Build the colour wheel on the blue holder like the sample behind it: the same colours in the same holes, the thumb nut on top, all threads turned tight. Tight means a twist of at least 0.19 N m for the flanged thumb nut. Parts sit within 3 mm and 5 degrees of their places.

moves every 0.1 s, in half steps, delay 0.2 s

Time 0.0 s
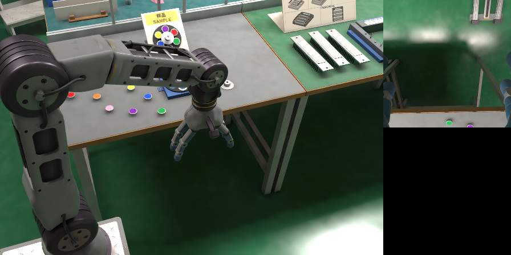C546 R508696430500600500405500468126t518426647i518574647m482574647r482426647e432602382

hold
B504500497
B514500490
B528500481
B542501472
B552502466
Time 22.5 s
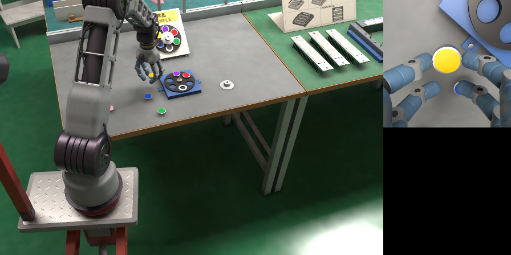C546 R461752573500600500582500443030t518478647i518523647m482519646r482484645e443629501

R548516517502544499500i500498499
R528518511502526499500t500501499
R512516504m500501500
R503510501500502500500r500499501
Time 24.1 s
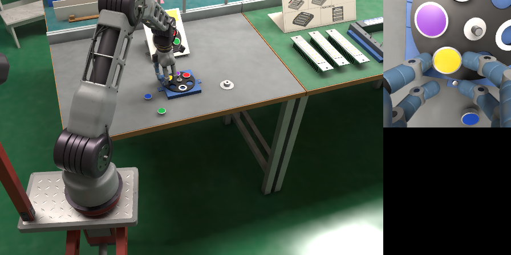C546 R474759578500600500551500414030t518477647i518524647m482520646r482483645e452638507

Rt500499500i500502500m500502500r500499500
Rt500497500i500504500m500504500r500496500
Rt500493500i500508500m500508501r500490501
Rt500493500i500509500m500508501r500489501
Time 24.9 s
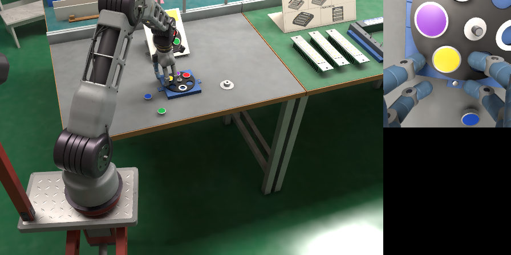C546 R474759578500600500551500414048t518468646i518532646m482528646r482473646e452638507

R482470478502488499500i500496500
R467476459500478500500t500501500r500499500
R459486450498474501500
R454496446498472501500i500498500
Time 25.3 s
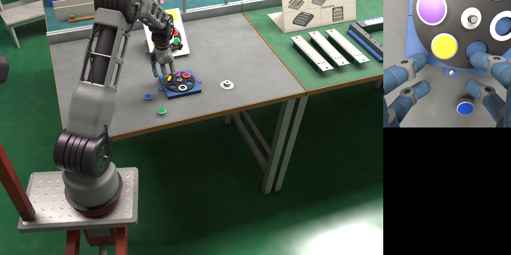C546 R472754575500600501556500417047t518470646i518532647m482529646r482471646e450634504

R454504446500470500500
R456506445500470500500
R458506448500472500500
R463508452500474500500
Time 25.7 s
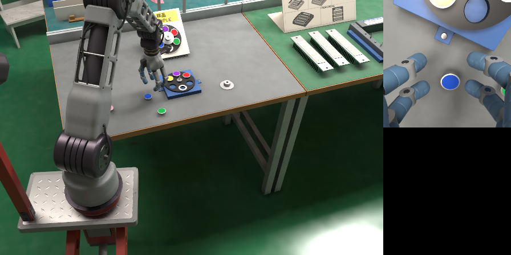C546 R462754563500600500572500431044t518470646i518530646m482529646r482470646e445626497

R472512463498480501500
R481512477498488501500
R491508489500494500500
hold
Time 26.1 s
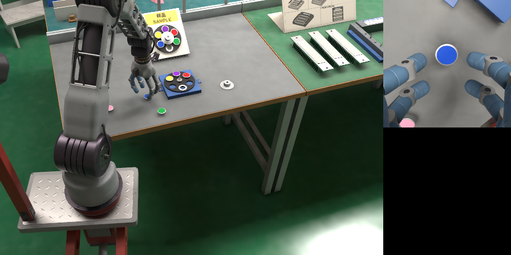C546 R455756554500600500583500444043t518470646i518530646m482529646r482470646e441622493

hold
hold
R503512501
R503522501
R502530499
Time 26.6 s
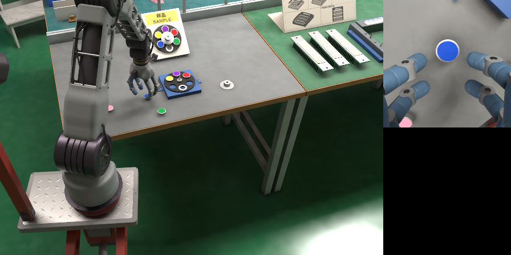C546 R455756553500600500584500446043t518470646i518530646m482529646r482470646e441622493

R500532500t500501500i500499500m500499500r500501500
R500526500t500505500i500495500m500495500r500505500
R500514500
R500506500t500505500i500495500m500495500
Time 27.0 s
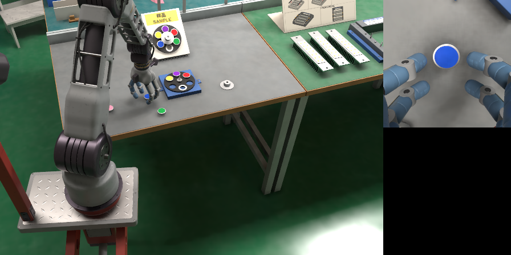C546 R455762553500600500584500446043t518470646i518530646m482529646r482470646e442625496

R500502500t500504500i500495500m500496500r500504500
Rt500503499i500496499m500496499r500504499
Rt500501500i500499500m500499500r500501500
R500498500
